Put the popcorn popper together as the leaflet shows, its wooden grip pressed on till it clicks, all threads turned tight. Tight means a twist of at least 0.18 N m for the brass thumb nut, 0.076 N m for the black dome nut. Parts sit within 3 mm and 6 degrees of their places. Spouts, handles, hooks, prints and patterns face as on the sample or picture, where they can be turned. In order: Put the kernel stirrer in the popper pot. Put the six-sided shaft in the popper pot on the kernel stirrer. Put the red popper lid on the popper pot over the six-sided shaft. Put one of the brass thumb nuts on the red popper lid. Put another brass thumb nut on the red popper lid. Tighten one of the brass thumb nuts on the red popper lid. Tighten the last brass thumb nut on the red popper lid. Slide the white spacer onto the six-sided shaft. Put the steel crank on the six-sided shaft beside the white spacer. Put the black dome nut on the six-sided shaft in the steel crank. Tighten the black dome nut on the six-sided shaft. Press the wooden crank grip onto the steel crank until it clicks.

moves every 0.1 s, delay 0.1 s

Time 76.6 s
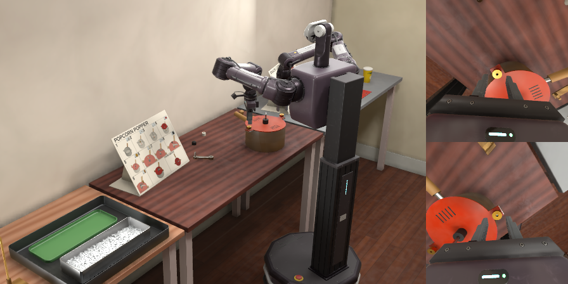C525 R596797981500600499594500534040e664702993 L547797940500600500492500600040e512703880

R500500499500452501500e497492497 L501500499500499500500
R500501499501455501500 L501501500
R501509500500472500500 L500509499
R501517501500490500500 L500517499
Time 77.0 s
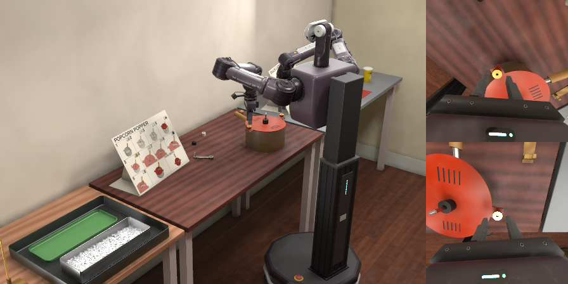C525 R595798981499600500548501588040e663698992 L547798940500600500491500600040e512703880

R501519501 L500519499
R501515500 L500516500
R501508499 L501508499
hold
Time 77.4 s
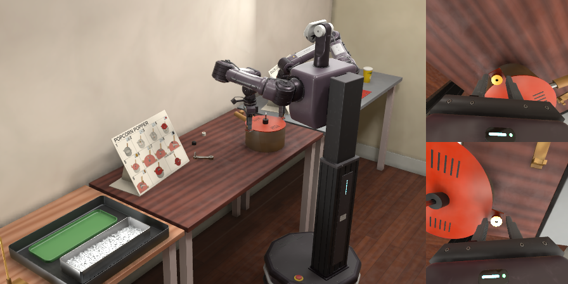C525 R596805982499600499540501592040e661702993 L547805940500600500491500600040e511707882

L501499498
R500499498500500500460 L501499499500500500460
hold
hold
